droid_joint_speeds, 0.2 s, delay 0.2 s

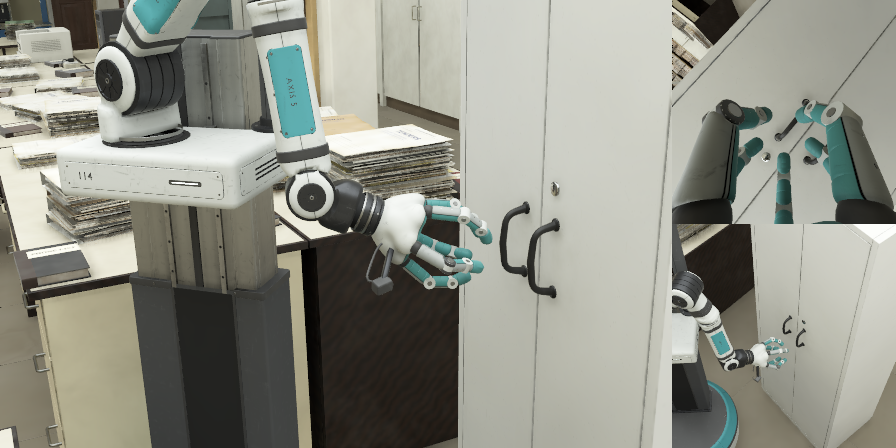R joints -71 39 130 -45 -59 -71, 92 560 1086, -35 85 -40, -94 -31 17, 56, tips 0 -36 147, 34 -11 146, 21 29 146, -21 29 147, -34 -11 146. Torso joints 863. Camera 1231 804 1529, -88 -35 -32, -36 93 -4

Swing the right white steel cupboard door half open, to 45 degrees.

[0.02, 0.34, -0.33, -0.36, -0.29, -0.30, 0.65, 0.000, 0.000, 0.000, 0.000, 0.000, 0.000, 0.000, 0.000, 0.000, 0.000, 0.000, 0.000, 0.000, 0.000, 0.000, 0.000]
